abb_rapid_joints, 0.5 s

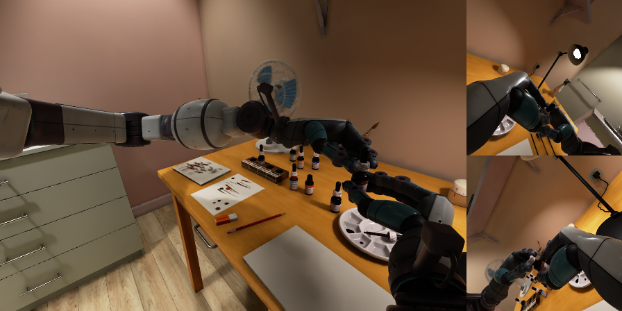R joints 40 44 -18 131 26 -25 109, 674 -109 188, 34 94 -4, 94 -34 1, 18, tips 21 36 153, 32 74 154, 10 75 154. L joints 96 45 -68 112 102 -23 50, 677 -93 228, -36 -90 -26, -93 37 0, 3, tips 22 -41 153, 24 -74 155, 9 -55 79. Torso joints 316. Base. Camera 306 -256 410, 50 77 -40, 82 -57 -7
T_ROB_R: MoveAbsJ [39.8,44.4,-18.0,130.6,25.8,-24.9,108.8], vmax, fine, tool0;
T_ROB_R: g_MoveTo 18.2;
T_ROB_R: Set_thumb [21.4,35.9,153.0];
T_ROB_R: Set_index [31.6,74.4,154.0];
T_ROB_R: Set_middle [10.4,74.7,153.7];
T_ROB_L: MoveAbsJ [95.6,44.9,-68.4,112.3,101.8,-23.0,50.0], vmax, fine, tool0;
T_ROB_L: g_MoveTo 3.5;
T_ROB_L: Set_thumb [21.9,-41.0,152.8];
T_ROB_L: Set_index [24.3,-74.2,154.7];
T_ROB_L: Set_middle [8.9,-55.5,78.9];
Set_torso [316.4];
Set_base [0.0,0.0,0.0];

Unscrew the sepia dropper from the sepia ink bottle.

T_ROB_R: MoveAbsJ [35.5,32.7,-14.7,135.2,8.0,-36.8,113.7], vmax, fine, tool0;
T_ROB_R: g_MoveTo 3.2;
T_ROB_R: Set_thumb [29.2,77.8,135.0];
T_ROB_R: Set_index [29.4,51.3,144.1];
T_ROB_R: Set_middle [8.4,59.0,146.8];
T_ROB_L: MoveAbsJ [95.4,44.9,-68.2,112.2,102.1,-23.2,49.4], vmax, fine, tool0;
T_ROB_L: g_MoveTo 0.0;
T_ROB_L: Set_thumb [25.4,-74.9,138.2];
T_ROB_L: Set_index [29.9,-40.2,138.8];
T_ROB_L: Set_middle [8.9,-54.7,79.5];
Set_base [0.1,0.1,0.0];
